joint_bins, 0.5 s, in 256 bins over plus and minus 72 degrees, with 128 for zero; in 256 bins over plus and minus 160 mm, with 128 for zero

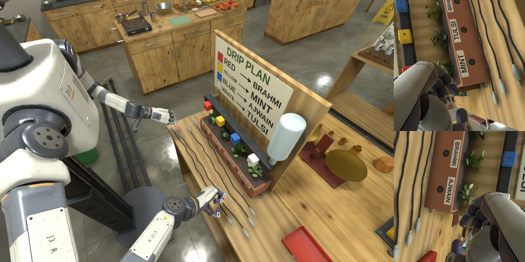R joints 26 77 -74 117 -30 -35 43, 472 -365 170, 62 -45 -64, 59 81 0, 11, tips 17 28 106, 18 66 108, 6 44 74, -10 40 66, -21 39 60. L joints -8 37 -44 125 -31 -55 0, 414 169 148, 60 47 -65, -62 79 -1, 11, tips 17 -28 106, 18 -66 108, 6 -44 74, -10 -40 66, -21 -39 60. Torso joints 924. Base. Camera 342 -554 885, 18 61 -77, 94 -34 -5

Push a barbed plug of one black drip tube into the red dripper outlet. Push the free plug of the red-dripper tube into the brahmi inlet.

126 111 130 119 137 101 128 31 128 128 128 128 128 128 128 128 128 128 128 128 128 128 128 124 105 133 114 105 110 142 31 128 128 128 128 128 128 128 128 128 128 128 128 128 128 128 128 128 128 128
